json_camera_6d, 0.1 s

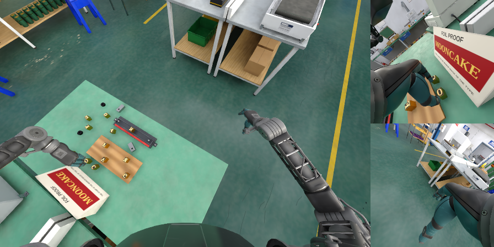R 330 -4 715, 0 36 93, 0 -93 36, 96, tips 15 -12 123, 21 106 124, 4 106 125, -13 107 122. L -564 197 666, 0 36 93, -79 -57 23, 28, tips 15 -17 125, 15 -77 126, 6 -44 74, -10 -40 66. Camera 1565, 0 -36 -93
{"right": {"position": [0.330, -0.004, 0.715], "rotation": [-1.000, -0.001, 0.001, 0.001, -0.932, 0.362], "gripper": 0.096, "thumb": [0.015, -0.012, 0.123], "index": [0.021, 0.106, 0.124], "middle": [0.004, 0.106, 0.125], "ring": [-0.013, 0.107, 0.122]}, "left": {"position": [-0.564, 0.197, 0.666], "rotation": [-0.612, 0.737, -0.285, -0.791, -0.569, 0.225], "gripper": 0.028, "thumb": [0.015, -0.017, 0.125], "index": [0.015, -0.077, 0.126], "middle": [0.006, -0.044, 0.074], "ring": [-0.010, -0.040, 0.066]}}

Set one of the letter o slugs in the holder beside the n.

{"right": {"position": [0.330, -0.004, 0.715], "rotation": [-1.000, -0.003, 0.002, 0.003, -0.932, 0.362], "gripper": 0.096, "thumb": [0.015, -0.012, 0.123], "index": [0.021, 0.106, 0.124], "middle": [0.004, 0.106, 0.125], "ring": [-0.013, 0.107, 0.122]}, "left": {"position": [-0.568, 0.204, 0.675], "rotation": [-0.635, 0.717, -0.288, -0.772, -0.591, 0.232], "gripper": 0.028, "thumb": [0.015, -0.017, 0.125], "index": [0.015, -0.077, 0.126], "middle": [0.006, -0.044, 0.074], "ring": [-0.010, -0.040, 0.066]}}
